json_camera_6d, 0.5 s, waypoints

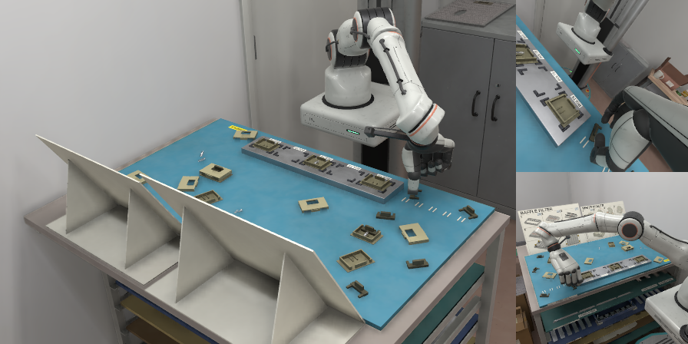R 397 36 1628, 8 86 51, 38 -50 78, 13, tips 24 42 154, 25 91 156, 9 62 105, -14 57 94, -30 55 85. Base. Camera 904, -7 -87 -50
{"arm": {"position": [0.397, 0.036, 1.628], "rotation": [-0.921, -0.133, 0.366, 0.382, -0.497, 0.779], "gripper": 0.013, "thumb": [0.024, 0.042, 0.154], "index": [0.025, 0.091, 0.156], "middle": [0.009, 0.062, 0.105], "ring": [-0.014, 0.057, 0.094], "little": [-0.030, 0.055, 0.085]}, "base": [0.000, 0.000, 0.000]}

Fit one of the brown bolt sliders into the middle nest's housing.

{"arm": {"position": [0.394, 0.049, 1.637], "rotation": [-0.918, -0.137, 0.371, 0.388, -0.497, 0.776], "gripper": 0.006, "thumb": [0.024, 0.047, 0.154], "index": [0.025, 0.086, 0.156], "middle": [0.009, 0.062, 0.106], "ring": [-0.014, 0.057, 0.094], "little": [-0.029, 0.055, 0.085]}, "base": [0.000, 0.000, 0.000]}
